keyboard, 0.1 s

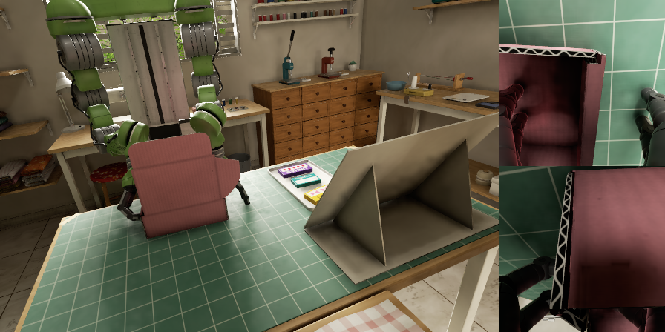R -317 424 632, 16 78 -60, 97 0 25, 16, tips 19 -13 129, 18 19 128, -18 16 129, -18 -13 128. L -125 439 713, 0 100 -1, 96 1 29, 126, tips 18 74 147, 18 -74 146, -18 -74 147, -18 74 146. Base. Camera 453, -4 41 91, 100 9 0

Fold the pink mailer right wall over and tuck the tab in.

R> d1 s4 k1 x2 L> x9
